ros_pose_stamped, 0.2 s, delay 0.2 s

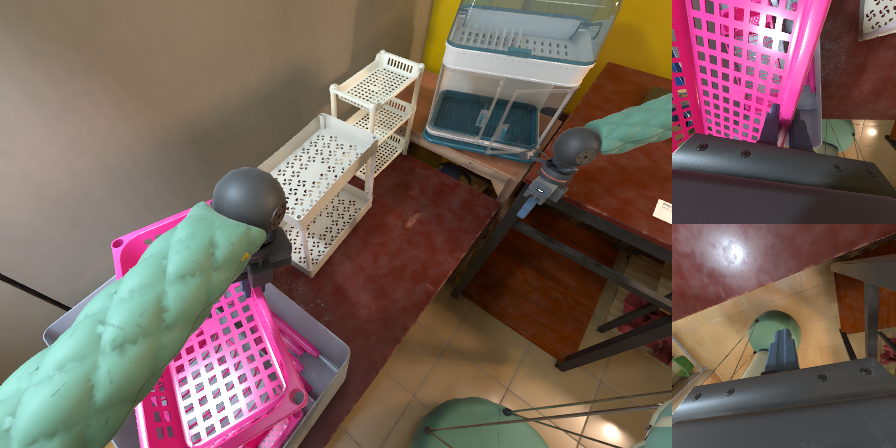R 546 -307 212, -4 24 -97, 20 -95 -24, 0. L 621 402 405, 1 24 -97, -3 -97 -24, 14. Base. Camera 350 377 904, 51 -27 -82, -51 -86 -3
right_pose: {position: {x: 0.5459, y: -0.3075, z: 0.2121}, orientation: {x: -0.987, y: -0.103, z: 0.009, w: 0.120}}
right_gripper: {position: 0.0000}
left_pose: {position: {x: 0.6206, y: 0.4023, z: 0.4049}, orientation: {x: -0.993, y: 0.014, z: -0.001, w: 0.119}}
left_gripper: {position: 0.0137}
base: {forward: 0.0000, left: 0.0000, turn_left: 0.000}

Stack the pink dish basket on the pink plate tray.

right_pose: {position: {x: 0.5458, y: -0.3073, z: 0.2122}, orientation: {x: -0.987, y: -0.103, z: 0.009, w: 0.121}}
left_pose: {position: {x: 0.6336, y: 0.4897, z: 0.3841}, orientation: {x: -0.984, y: -0.129, z: 0.019, w: 0.120}}
left_gripper: {position: 0.0003}
